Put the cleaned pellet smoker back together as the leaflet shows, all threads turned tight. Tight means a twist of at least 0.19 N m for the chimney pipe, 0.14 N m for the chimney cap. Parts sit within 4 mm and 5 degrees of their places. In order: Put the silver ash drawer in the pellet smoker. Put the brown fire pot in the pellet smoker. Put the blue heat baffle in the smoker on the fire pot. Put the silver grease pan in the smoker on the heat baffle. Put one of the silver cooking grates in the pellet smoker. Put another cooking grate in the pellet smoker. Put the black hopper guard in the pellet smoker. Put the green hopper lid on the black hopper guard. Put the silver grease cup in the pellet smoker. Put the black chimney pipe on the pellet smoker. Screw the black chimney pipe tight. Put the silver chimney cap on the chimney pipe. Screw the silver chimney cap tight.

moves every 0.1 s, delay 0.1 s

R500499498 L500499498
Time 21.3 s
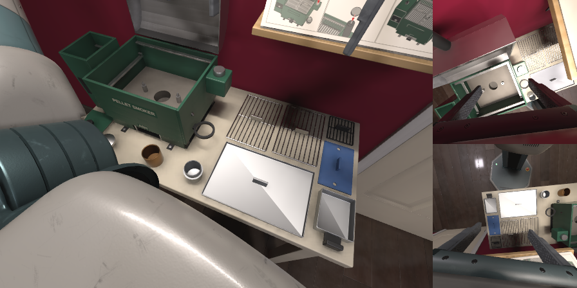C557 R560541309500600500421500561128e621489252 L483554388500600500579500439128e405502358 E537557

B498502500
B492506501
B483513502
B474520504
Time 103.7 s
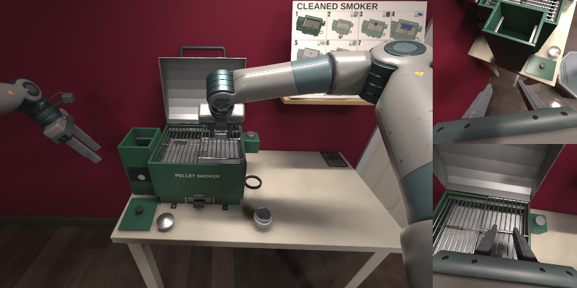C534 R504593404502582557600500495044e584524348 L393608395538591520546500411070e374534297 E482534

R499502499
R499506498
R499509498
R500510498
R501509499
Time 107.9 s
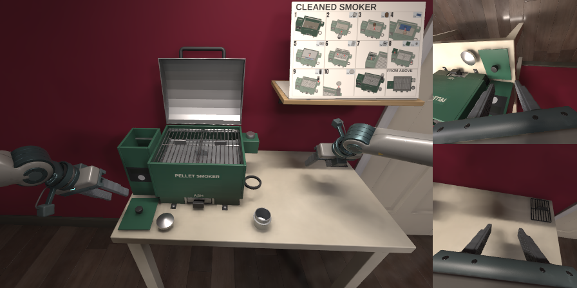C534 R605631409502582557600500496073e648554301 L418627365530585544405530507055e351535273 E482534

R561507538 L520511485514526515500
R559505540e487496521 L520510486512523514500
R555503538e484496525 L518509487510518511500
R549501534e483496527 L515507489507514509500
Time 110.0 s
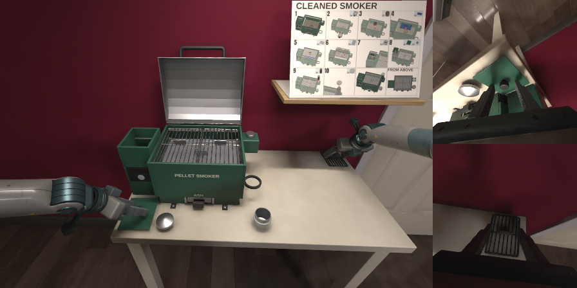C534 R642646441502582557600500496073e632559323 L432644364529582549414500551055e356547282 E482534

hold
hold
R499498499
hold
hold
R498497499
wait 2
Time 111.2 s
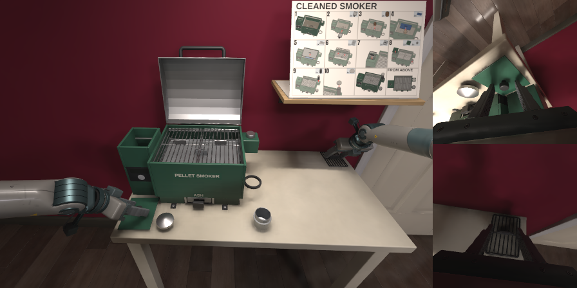C534 R641646441502582557600500496049e632559323 L432645365529582550414500551055e356548283 E482534

R499498499500500500490
R499496498500500500490
R499485498500500500490
R496473495
R484468482502500500500
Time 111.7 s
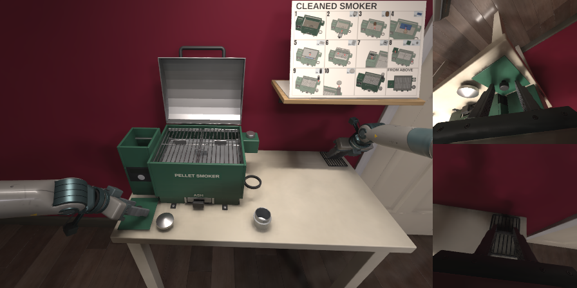C534 R641645441502582557600500496043e632559323 L432645365529582550414500551055e356548282 E482534

R469471467
R456478455503500500500
R449483451503500500500
R445486450503500500500
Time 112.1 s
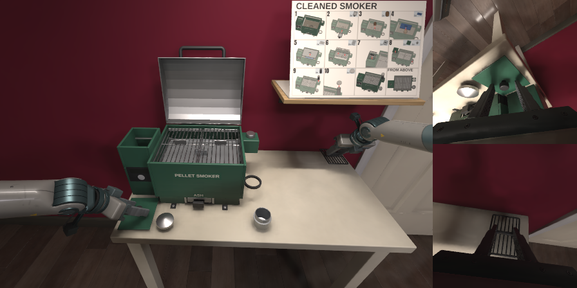C534 R634637434503581559600500495043e640553314 L432645365529582550414500551055e356548283 E482534

R443485452503499500500
R441482455503499501500
R440478458503500501500
R439473463503500501500
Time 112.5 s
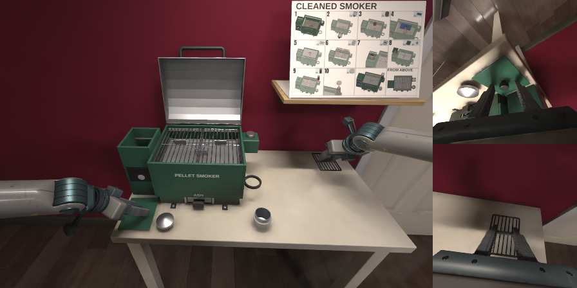C534 R619633421503579561600499495043e647554303 L432645365529582550414500551055e356548283 E482534

R438468469503500500500
R439462475
R439458481503499500500
R440455486503500500500
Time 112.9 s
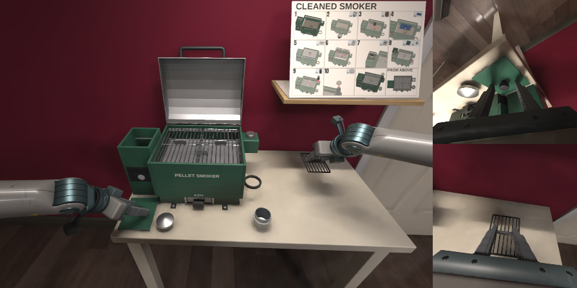C534 R597623409503577564600500495043e648554301 L432645365529582550414500551055e356548283 E482534

R440454489503500500500e480481530
R440453493503500500500e476476534
R440453495503500500500
R439454497503499500500
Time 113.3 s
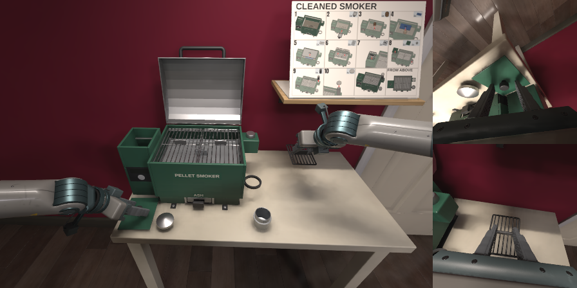C534 R579610405503575566600500495043e643549309 L432645365529582550414500551055e356548283 E482534

R438456498503499500500
R436460498503500500500
R434462497504500500500e452472543
R431467496e449470542
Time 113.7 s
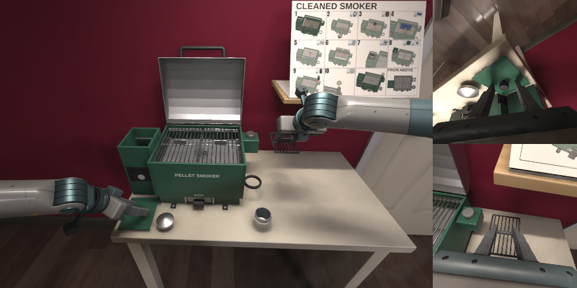C534 R559596405503573569600500496043e633541321 L432644365529582550414500551055e356548283 E482534

R430471496504500500500e444471541
R428475495e439474540
R428479495504499500500e436476537
R427482495504499500500
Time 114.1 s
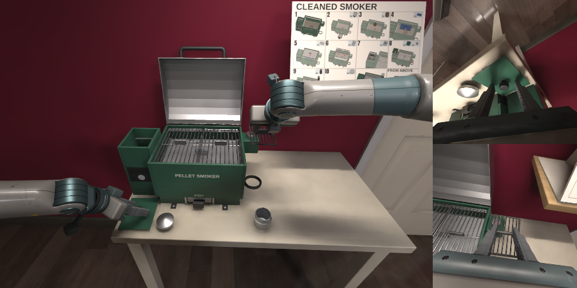C534 R538587405503570571600500495043e617532334 L432645365529582550414500550055e356548283 E482534

R426485494
R426487494503500500500
R425488494503500500500e425486525
R426489495504500500500e424487521
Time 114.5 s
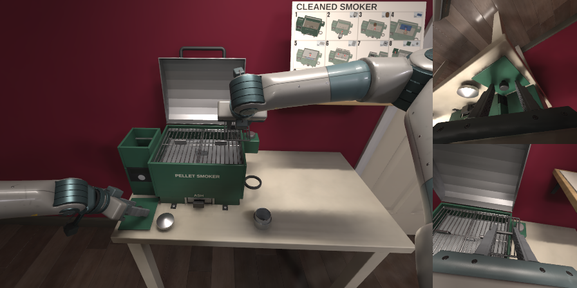C534 R514582404503568574600500496043e596526344 L432645365529582550414500550055e356548283 E482534

R425489496e424488516
R426489496503499500500e424493513
R426490496503499500500e424495509
R426492497503499500500e424497505
